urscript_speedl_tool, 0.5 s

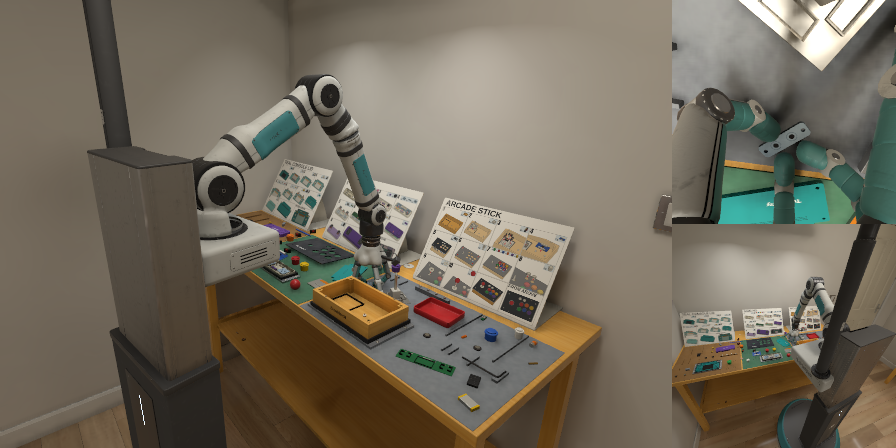R 116 614 1204, 0 100 0, -100 0 8, 21, tips 0 -19 132, 113 -37 129, 11 15 132, -11 15 132, -113 -37 129. Base. Camera 1465, 0 31 95, 100 -1 0

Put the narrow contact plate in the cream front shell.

speedl(in_tool([0.001, 0.000, 0.001, 0.00, 0.00, 0.00]), a=5)
rq_move(245)
set_thumb([0.000, 0.014, 0.000])
set_index([0.000, 0.000, 0.000])
set_middle([-0.009, -0.012, 0.000])
set_ring([0.009, -0.012, 0.000])
set_little([0.000, 0.000, 0.000])
set_base([0.000, 0.000, 0.000])
